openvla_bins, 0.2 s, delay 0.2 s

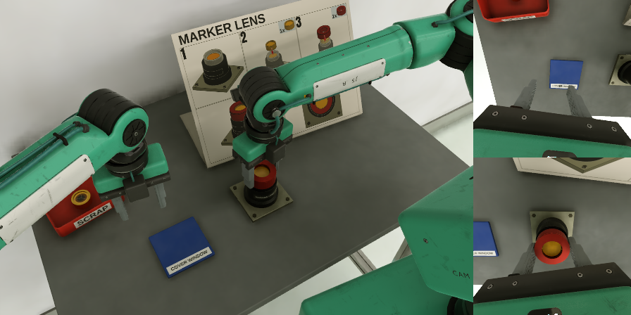R 51 31 861, 2 65 76, 77 -50 41, 57. L -163 84 740, 2 64 76, 93 -30 23, 56. Camera 757, -2 -65 -76

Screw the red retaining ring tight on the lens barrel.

128 128 128 130 187 197 110 128 128 128 128 128 128 129
